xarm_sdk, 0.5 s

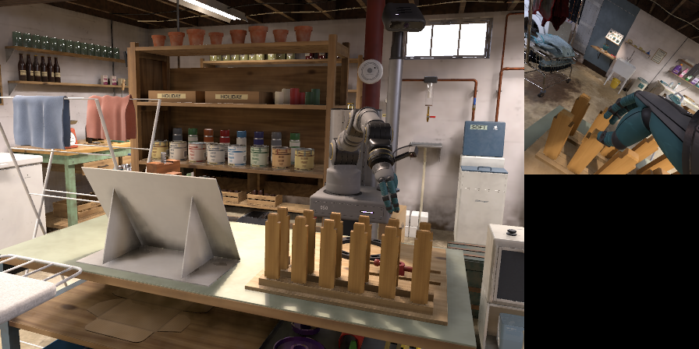R 712 246 217, 18 30 -94, 98 -6 17, 22, tips 12 22 104, 20 57 105, 5 57 105. Base. Camera 1757 325 461, -92 -36 -17, -37 93 1
arm.set_servo_cartesian([711.8, 245.8, 217.2, 170.0, -17.7, 89.6])
arm.set_gripper_position(232)
arm.move_thumb(12.3, 22.1, 104.4)
arm.move_index(20.2, 56.6, 105.4)
arm.move_middle(5.3, 56.9, 105.3)
base.move(0.0, 0.0, 0.0)

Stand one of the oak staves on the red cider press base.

arm.set_servo_cartesian([711.8, 244.8, 190.6, 170.3, -18.0, 88.0])
arm.set_gripper_position(194)
arm.move_thumb(12.3, 25.1, 104.4)
arm.move_index(20.2, 53.6, 105.4)
arm.move_middle(5.4, 53.9, 105.3)
base.move(0.0, 0.1, 0.0)
